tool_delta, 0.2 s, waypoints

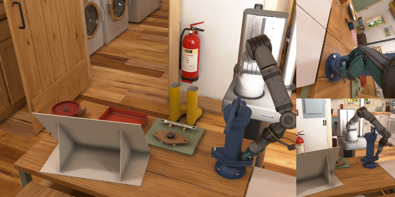R 366 958 1087, -25 92 30, -87 -7 -49, 10, tips 14 23 90, 14 56 91, 5 36 62. Base. Camera 1035, -1 53 85, 100 2 0

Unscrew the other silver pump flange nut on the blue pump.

R499495501517479559494t500504500i500496500 B500500500
